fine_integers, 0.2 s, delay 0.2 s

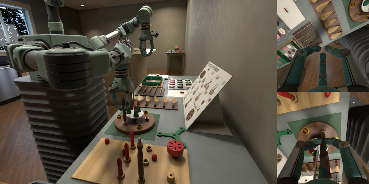R 391 -93 115, -1 1 -100, -77 64 2, 9, tips 0 -11 145, 11 7 146, -11 7 146. L 423 297 322, 0 0 -100, -1 -100 0, 14, tips 0 15 147, 13 -8 147, -13 -8 147. Base. Camera 614 -660 401, -24 91 -33, 97 24 -4
39117,-9316,11512,13312,-28411,-256,913,0,-1141,14533,1143,682,14570,-1108,674,14563,42295,29651,32185,31371,-89,-10,1430,0,1496,14697,1322,-759,14652,-1323,-758,14653,0,0,0

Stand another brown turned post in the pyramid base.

39115,-9343,11358,13304,-28411,-249,0,0,-1164,14461,1034,672,14567,-1018,645,14562,42297,29652,32182,31384,-89,-7,1435,0,1478,14690,1290,-774,14644,-1290,-774,14644,-6,1,-2
